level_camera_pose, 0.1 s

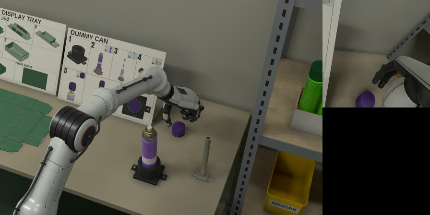R 105 1286 1268, -1 100 0, 91 1 42, 70, tips 21 21 176, 34 112 178, 9 112 178, -14 57 94, -30 55 85. Camera 1362, 2 70 72, 100 -3 0
R526821567499600500591501542070t500500500i500500500m500500500r500500500l500500500

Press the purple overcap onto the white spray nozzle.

R526825567499600500591501542064t500504500i500496500m500496500r500500499
